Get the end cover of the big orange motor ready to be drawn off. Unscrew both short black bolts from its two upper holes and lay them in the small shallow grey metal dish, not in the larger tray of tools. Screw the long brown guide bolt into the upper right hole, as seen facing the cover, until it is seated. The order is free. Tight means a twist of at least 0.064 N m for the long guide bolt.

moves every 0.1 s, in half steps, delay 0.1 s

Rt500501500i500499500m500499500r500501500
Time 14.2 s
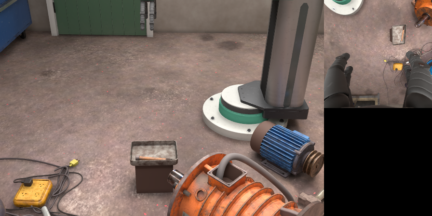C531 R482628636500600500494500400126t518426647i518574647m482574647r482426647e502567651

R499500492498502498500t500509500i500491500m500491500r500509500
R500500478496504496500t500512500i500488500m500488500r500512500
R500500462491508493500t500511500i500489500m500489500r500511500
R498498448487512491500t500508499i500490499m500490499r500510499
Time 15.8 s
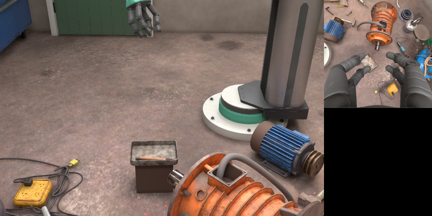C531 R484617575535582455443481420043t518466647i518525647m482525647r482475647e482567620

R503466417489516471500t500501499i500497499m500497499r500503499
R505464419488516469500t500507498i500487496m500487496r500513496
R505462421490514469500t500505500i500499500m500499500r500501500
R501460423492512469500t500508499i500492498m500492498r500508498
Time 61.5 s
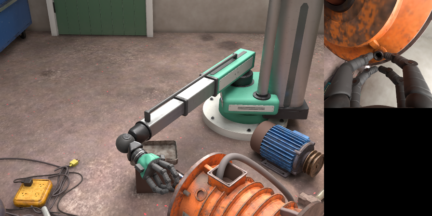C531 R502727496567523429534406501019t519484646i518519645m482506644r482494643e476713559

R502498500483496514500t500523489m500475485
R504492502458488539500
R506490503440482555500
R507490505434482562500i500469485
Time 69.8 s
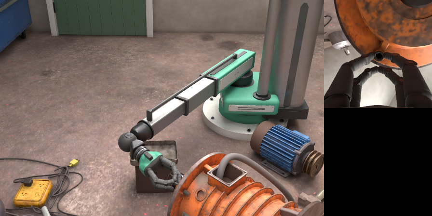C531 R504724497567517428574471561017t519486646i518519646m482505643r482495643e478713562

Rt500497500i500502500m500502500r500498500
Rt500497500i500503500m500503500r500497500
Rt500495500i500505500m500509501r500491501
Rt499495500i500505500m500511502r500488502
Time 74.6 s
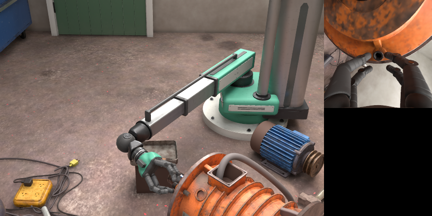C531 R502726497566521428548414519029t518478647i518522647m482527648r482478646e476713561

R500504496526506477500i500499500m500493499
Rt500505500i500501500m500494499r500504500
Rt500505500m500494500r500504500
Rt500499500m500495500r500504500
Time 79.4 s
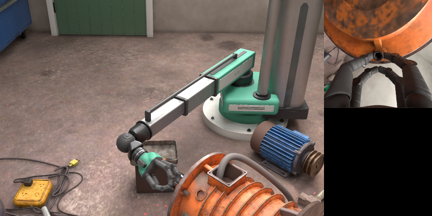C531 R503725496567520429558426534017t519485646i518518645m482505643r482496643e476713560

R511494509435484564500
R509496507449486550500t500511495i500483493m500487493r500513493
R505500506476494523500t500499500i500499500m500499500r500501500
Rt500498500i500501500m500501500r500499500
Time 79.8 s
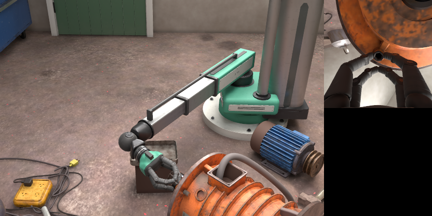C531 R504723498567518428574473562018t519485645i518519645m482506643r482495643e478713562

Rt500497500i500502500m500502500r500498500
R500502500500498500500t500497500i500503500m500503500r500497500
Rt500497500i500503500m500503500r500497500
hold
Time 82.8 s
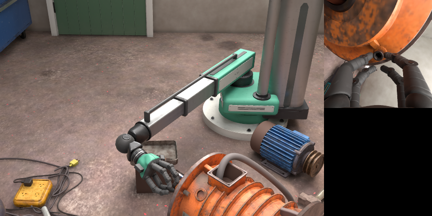C531 R502727496567523429533406502022t519482647i518521646m482513647r482488647e476713560

Rt500525487i500467483m500470480r500530480
Rt500524488i500468484m500475484r500525484
R500498500485496514500r500525485
R502492502458488539500i500469485
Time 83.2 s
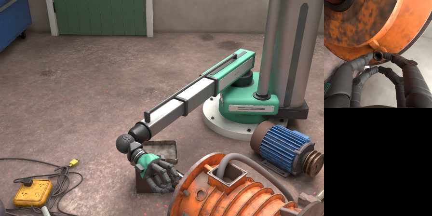C531 R502727496567522429533406502018t519484646i518518645m482505643r482495643e476713559

R506490503440484557500
R509490505434482562500
R509492507435482564500
R511492509437482563500
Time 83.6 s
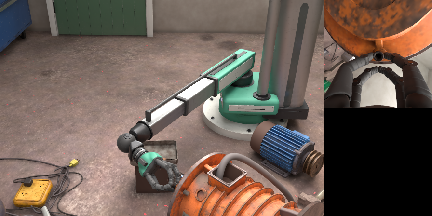C531 R503725496567519428562432540017t519485645i518519645m482505643r482495643e477713560

R509496509451486550500t500511496i500482494m500487494r500513494
R505498506476494523500t500499500i500499500m500499500r500501500
Rt500498500i500501500m500501500r500499500
Rt500497500i500502500m500502500r500498500
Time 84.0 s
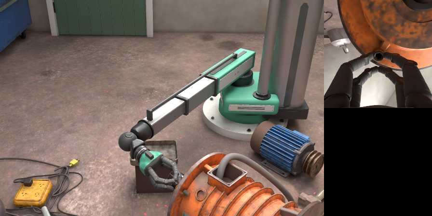C531 R504723498567518428574474562019t519485645i518520646m482506643r482495644e478713562

Rt500497500i500503499m500503499r500497499
Rt500497500
Rm500502500r500498500
R500502500498500500500m500508502r500491502
R496502498513504487500t500499501i500499501m500510503r500489503
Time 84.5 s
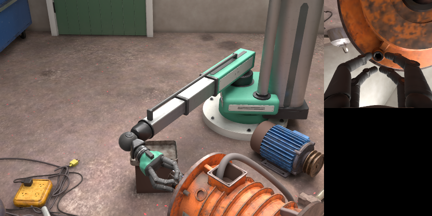C531 R505724498567518428574474562027t519480646i518523645m482510643r482491643e478713562

R490504497540510461500m500510503r500489503
R487506495560514443500m500509502
R489508495566516438500t499499500m500505501
R493510493566518438500r500498500
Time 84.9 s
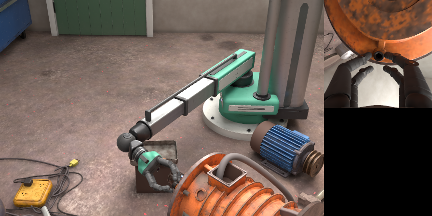C531 R502725497567519428563435542027t519479647i518522646m482521646r482480646e477713561

R497510492566520440500
R499510494551516454500t500504500m500496500r500505500
R500504496526508479500i500501500r500504500
Rt500504500m500496500r500504500
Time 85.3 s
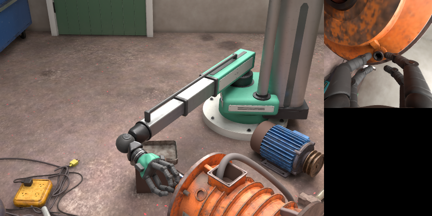C531 R502727496566523429534406502026t518480646i518522646m482521646r482481646e476713560

R502500498500500500500t500504500i500502501m500496500r500505500
Rt500499500m500496500
Rt500499500m500496500r500504500
Rm500496500r500505500
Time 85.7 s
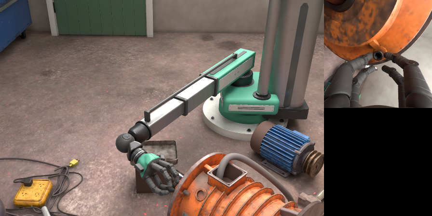C531 R502727496566523429534406501024t518482647i518521646m482516646r482486646e476713560

Rm500496500
Rm500496500
Rt500510497i500489497m500488495r500512495
Rt500519492i500475490m500477487r500523487
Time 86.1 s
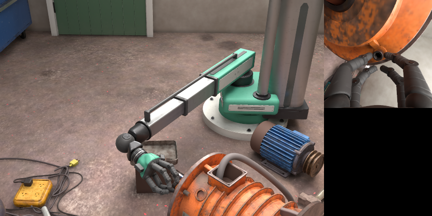C531 R502727496567523429534406501024t518481647i518521646m482511646r482490646e476713560

Rt500526488i500466484m500470481r500531480
R502498500483496514500t500524488i500468484m500474484r500526483
R504494502458488539500t500524488r500526483
R507490505440482555500
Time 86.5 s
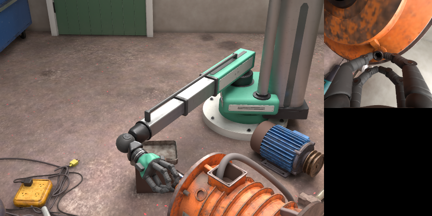C531 R502726496566522428541410510018t518484646i518518645m482506643r482496643e476713560

R511492509434480562500t500522489i500468484
R513496513435480564500
R513498513435482566500
R511502511449486550500t500510496i500483494m500486494r500514493
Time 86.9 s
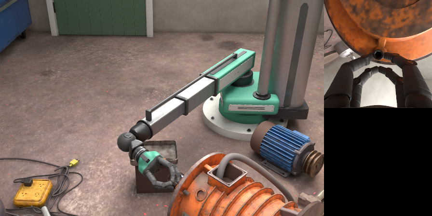C531 R503723497567518428570452553015t518487645i518518645m482506643r482496643e477713561

R507506507477492525500t500499500i500499500m500499500r500501500
Rt500498500i500501500m500501500r500499500
Rt501497500i500501499m500502500r500497500
R502500502t501498500i500502499m500503499r500497499
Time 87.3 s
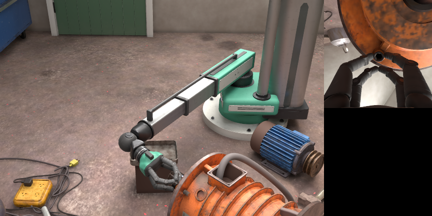C531 R504724498567517428574474562022t517484645i518521646m482508644r482494644e478713562

Rt501496500i500504500m500509501r500490501
Rt501495501i500505501m500512502r500488502
Rt500494501i500502501m500512503r500488502
Rt500498501i500499501m500512503r500492502
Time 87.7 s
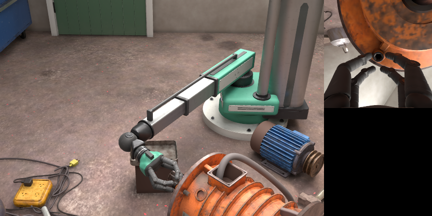C531 R504724498567517428574474562030t519479646i518525646m482513644r482484645e478713562

Ri500497500m500512503
R498500498516504484500i500497500m500513504
R490504497549512454500m500513504r500499500
R485508496571518434500m500511503r500499500
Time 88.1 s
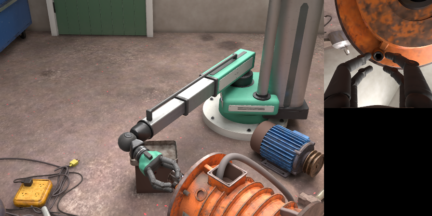C531 R503724498567518428572461557029t518478647i518523646m482522646r482479647e478713562

R489512493578522427500m500505501
R491514495578524425500m500496499
R492516497578524427500m500493499
R494516499581526429500
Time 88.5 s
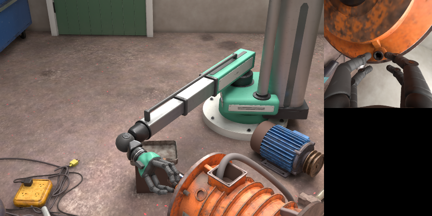C531 R501727497566522429538408507029t518478647i518522646m482527648r482478647e476713561

R496516502581528429500m500496499
R502514504578530427500
R507516505576530427500
R506512503558524445500t500505500i500495500m500495500r500505500
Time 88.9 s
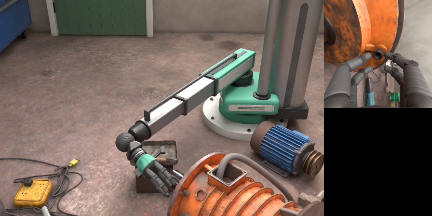C531 R501730498565528430481416449029t518478647i518522647m482522647r482478647e476713561

R504506502527512475500
R502500500507502493500t500505500i500495500m500495500r500505500
Rt500505500i500501500m500495500r500505500
Rt500500499m500495500r500505500
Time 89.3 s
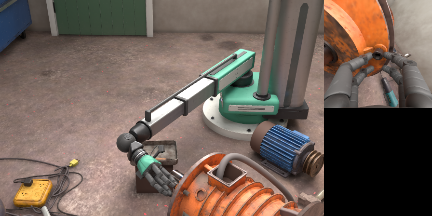C531 R501731498565529430462433436022t518482647i518520647m482518647r482483647e476713561

Ri500501500m500495500r500505500
Rm500495500r500505500
Rt500507499i500493498m500494498r500506498
Rt500513496i500484494m500487493r500513493
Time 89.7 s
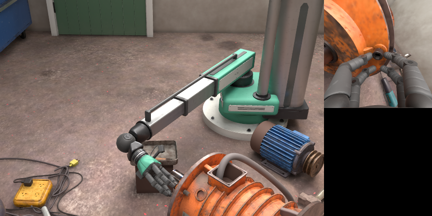C531 R501731498565529430463433436023t518481646i518521647m482512647r482488647e476713561

Rt500514496i500483494m500487493r500513493
R500496498484494516500t500513495i500483494m500489495r500510495
R497490494451480546500t500513495i500483494r500509496
R499486492429472566500t500514494i500481493m500489495r500511495
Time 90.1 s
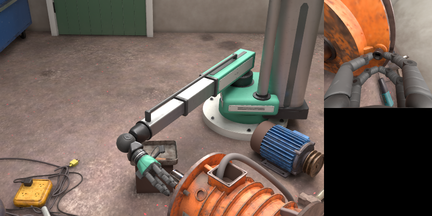C531 R501731498565529430472423442018t518484646i518519646m482506643r482494643e476713561

R499484494423472571500t500516493i500478491m500486493r500514493
R502484498422472573500t500514495i500481493m500489495r500511495
R506484499422472573500t500516493i500478491m500486493r500514493
R508486503422474575500t500518492i500474489m500483491r500517491
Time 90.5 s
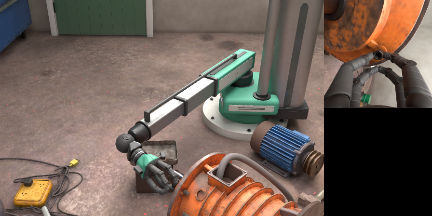C531 R501727496566523429529404496017t519485646i518519646m482506643r482494643e476713560

R511488507422476575500t499520490i500471486m500480488r500520488
R511490509420478575500t499522489i500467484m500477486r500523486
R513492509422480575500t499524487i500467483m500475484r500525484
R511496507440484559500t500512494i500482493m500487493r500513493
